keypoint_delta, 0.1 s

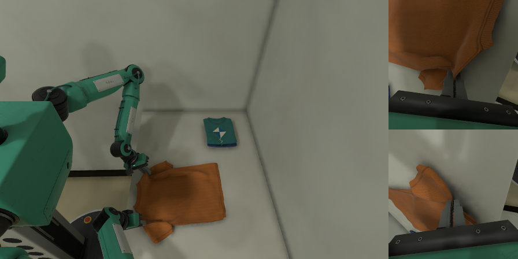R -190 984 354, 44 86 27, -88 46 -4, 4. L -201 983 607, 47 88 -2, -88 47 -4, 3. Base. Camera 1018, 3 73 68, 100 -4 0

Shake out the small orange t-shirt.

R489506500505497501497502501 L490505499503498500495502500 B500500500
